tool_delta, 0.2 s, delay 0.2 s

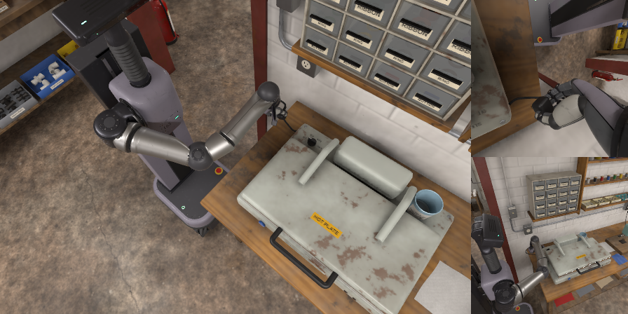R 87 915 654, 69 72 12, -69 59 42, 24, tips 14 21 104, 18 59 105, 3 58 105, -11 55 102. Camera 1049, -8 88 46, 100 9 0

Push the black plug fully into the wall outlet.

R480482483512458441485t499528489i499483495m501491497r501495498
